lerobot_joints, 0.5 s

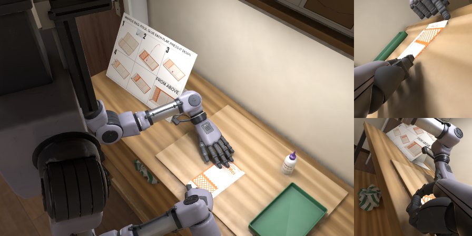R joints -14 -3 118 46 -86 -65, 337 -101 0, 5 26 -96, 35 90 26, 0, tips 33 78 94, 26 110 121, 5 40 64, -11 37 59, -27 36 54. L joints 13 -6 86 41 -84 -82, 492 84 -24, 15 -18 -97, -14 97 -20, 30, tips 56 -103 74, 30 -143 97, 5 -154 102, -20 -145 98, -44 -120 88. Torso joints 478. Base. Camera 100 -573 1033, 24 62 -75, 93 -37 0
{"right_j1.pos": -13.9, "right_j2.pos": -3.1, "right_j3.pos": 117.9, "right_j4.pos": 46.3, "right_j5.pos": -85.7, "right_j6.pos": -64.8, "right_grip.pos": 0, "right_thumb_x.pos": 33.0, "right_thumb_y.pos": 78.3, "right_thumb_z.pos": 94.2, "right_index_x.pos": 26.5, "right_index_y.pos": 110.2, "right_index_z.pos": 121.1, "right_middle_x.pos": 5.0, "right_middle_y.pos": 40.3, "right_middle_z.pos": 64.2, "right_ring_x.pos": -11.2, "right_ring_y.pos": 37.3, "right_ring_z.pos": 58.6, "right_little_x.pos": -26.8, "right_little_y.pos": 35.8, "right_little_z.pos": 54.3, "left_j1.pos": 12.7, "left_j2.pos": -6.2, "left_j3.pos": 86.2, "left_j4.pos": 40.7, "left_j5.pos": -83.8, "left_j6.pos": -81.9, "left_grip.pos": 31, "left_thumb_x.pos": 55.8, "left_thumb_y.pos": -103.5, "left_thumb_z.pos": 74.2, "left_index_x.pos": 30.3, "left_index_y.pos": -143.5, "left_index_z.pos": 96.9, "left_middle_x.pos": 5.0, "left_middle_y.pos": -153.6, "left_middle_z.pos": 101.8, "left_ring_x.pos": -20.1, "left_ring_y.pos": -144.8, "left_ring_z.pos": 97.6, "left_little_x.pos": -43.8, "left_little_y.pos": -120.1, "left_little_z.pos": 88.1, "t1.pos": 478.0, "forward.pos": 0.0, "left.pos": 0.0, "turn_left.pos": 0.0}

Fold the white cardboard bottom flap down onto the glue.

{"right_j1.pos": -12.4, "right_j2.pos": -3.9, "right_j3.pos": 117.2, "right_j4.pos": 45.4, "right_j5.pos": -86.4, "right_j6.pos": -64.4, "right_grip.pos": 0, "right_thumb_x.pos": 33.1, "right_thumb_y.pos": 78.2, "right_thumb_z.pos": 94.1, "right_index_x.pos": 26.6, "right_index_y.pos": 109.1, "right_index_z.pos": 121.7, "right_middle_x.pos": 5.0, "right_middle_y.pos": 40.3, "right_middle_z.pos": 64.1, "right_ring_x.pos": -11.0, "right_ring_y.pos": 37.3, "right_ring_z.pos": 59.1, "right_little_x.pos": -26.8, "right_little_y.pos": 36.0, "right_little_z.pos": 54.9, "left_j1.pos": 12.8, "left_j2.pos": -6.9, "left_j3.pos": 85.8, "left_j4.pos": 38.0, "left_j5.pos": -84.0, "left_j6.pos": -82.0, "left_grip.pos": 15, "left_thumb_x.pos": 55.9, "left_thumb_y.pos": -103.5, "left_thumb_z.pos": 74.1, "left_index_x.pos": 29.3, "left_index_y.pos": -137.1, "left_index_z.pos": 103.2, "left_middle_x.pos": 4.0, "left_middle_y.pos": -149.6, "left_middle_z.pos": 106.0, "left_ring_x.pos": -19.7, "left_ring_y.pos": -144.2, "left_ring_z.pos": 97.1, "left_little_x.pos": -44.4, "left_little_y.pos": -122.1, "left_little_z.pos": 85.2, "t1.pos": 477.5, "forward.pos": -0.2, "left.pos": 0.0, "turn_left.pos": 0.0}
